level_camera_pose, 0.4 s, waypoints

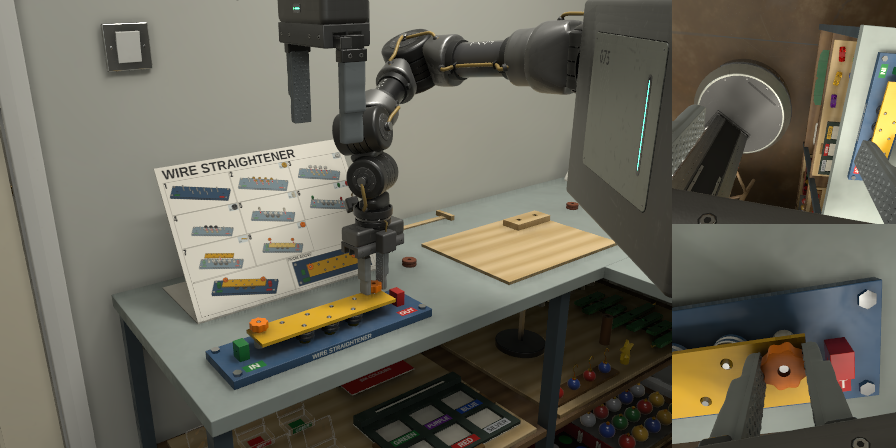R 56 493 1053, 0 100 0, 78 0 62, 28. L -15 112 630, 0 100 1, -43 0 90, 110. Base. Camera 554, -1 33 94, 100 3 0
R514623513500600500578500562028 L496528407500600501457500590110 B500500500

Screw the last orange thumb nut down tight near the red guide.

R514623513500600500597500475018 L497528408
